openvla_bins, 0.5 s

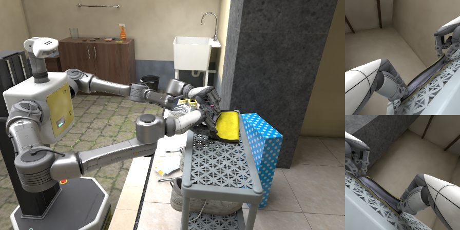R 142 59 865, 77 51 38, 62 -73 -27, 0, tips 17 42 135, 18 55 136, 7 48 68, -11 47 60. L 186 -18 1024, 62 77 -14, -51 53 68, 0, tips 17 -41 135, 18 -54 135, 7 -48 68, -11 -46 60. Camera 972, 2 -89 -45

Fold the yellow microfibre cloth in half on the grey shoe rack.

126 126 127 128 128 128 21 122 88 141 121 169 144 128 126 136 128 125 135 126 125 128 128 128 128 22 122 166 141 121 88 143 128 129 137 128 128 133
